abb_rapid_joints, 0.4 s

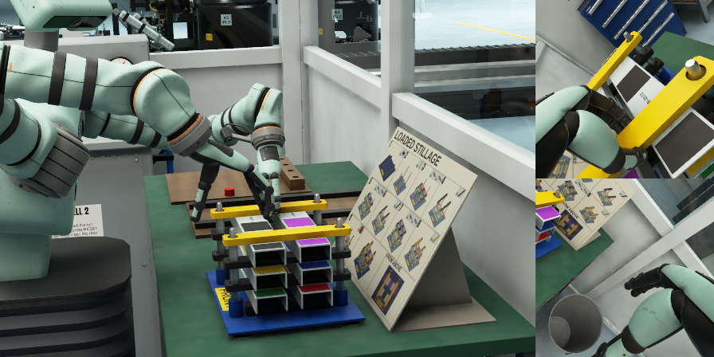R joints 63 146 -59 129 134 -47 17, 334 -446 280, -1 0 -100, 100 0 -1, 81, tips 13 -10 103, 18 89 104, 3 90 105. L joints 71 30 -43 99 110 -94 11, 454 -36 160, 0 1 -100, -1 100 1, 25, tips 13 -20 104, 17 -58 105, 3 -58 105. Torso joints 227. Base. Camera 197 -1641 648, 15 95 -26, 99 -17 -3
T_ROB_R: MoveAbsJ [63.0,145.8,-59.4,129.3,134.3,-46.9,17.2], vmax, fine, tool0;
T_ROB_R: g_MoveTo 80.6;
T_ROB_R: Set_thumb [12.6,-10.4,103.3];
T_ROB_R: Set_index [17.8,89.0,104.3];
T_ROB_R: Set_middle [3.4,89.6,105.3];
T_ROB_L: MoveAbsJ [71.4,29.9,-43.4,98.5,109.7,-94.4,11.4], vmax, fine, tool0;
T_ROB_L: g_MoveTo 24.8;
T_ROB_L: Set_thumb [12.8,-20.4,104.0];
T_ROB_L: Set_index [17.3,-57.6,105.0];
T_ROB_L: Set_middle [3.1,-58.0,104.9];
Set_torso [227.0];
Set_base [0.0,0.0,0.0];

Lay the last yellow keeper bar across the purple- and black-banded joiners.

T_ROB_L: MoveAbsJ [71.6,30.1,-43.4,98.5,110.0,-94.5,11.5], vmax, fine, tool0;
T_ROB_L: g_MoveTo 31.5;
T_ROB_L: Set_thumb [13.0,-16.7,104.2];
T_ROB_L: Set_index [17.4,-61.3,105.3];
T_ROB_L: Set_middle [3.0,-61.9,105.1];
Set_base [0.0,0.1,0.0];
